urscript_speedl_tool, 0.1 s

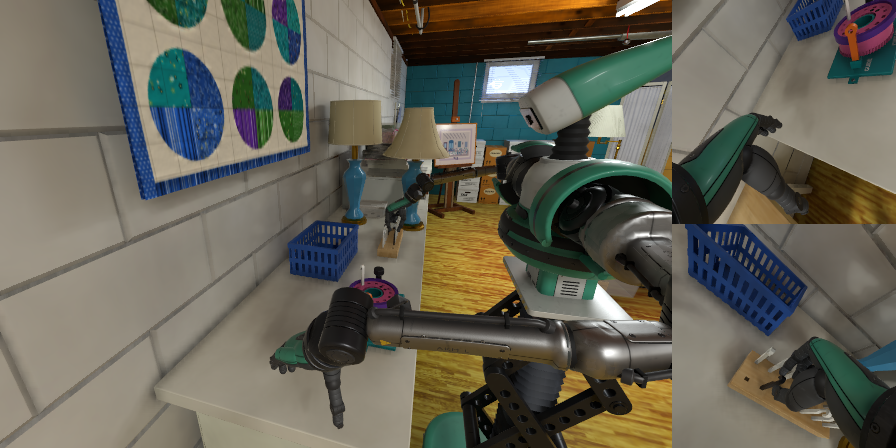R 236 441 1176, 0 100 0, -96 0 28, 8, tips 15 30 124, 15 63 126, 7 43 74, -10 40 66, -21 39 60. L -36 412 370, -1 100 -1, 56 -1 -83, 96, tips 15 17 120, 21 -111 122, 4 -112 123, -12 -112 118, -28 -109 99. Base. Camera 548, 0 34 94, 100 1 0

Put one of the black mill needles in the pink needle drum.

speedl(in_tool([0.000, 0.000, 0.000, 0.00, 0.00, 0.00]), a=5) # right
rq_move(254) # right
set_thumb([0.000, 0.025, 0.000]) # right
set_index([0.006, -0.029, 0.000]) # right
set_middle([0.000, 0.000, 0.000]) # right
set_ring([0.000, 0.000, 0.000]) # right
set_little([0.000, 0.000, 0.000]) # right
speedl(in_tool([0.000, 0.000, 0.000, 0.00, 0.00, 0.00]), a=5) # left
rq_move(0) # left
set_thumb([0.000, 0.000, 0.000]) # left
set_index([0.000, 0.000, 0.000]) # left
set_middle([0.000, 0.000, 0.000]) # left
set_ring([0.000, 0.000, 0.000]) # left
set_little([0.000, 0.000, 0.000]) # left
set_base([0.000, 0.000, 0.00])
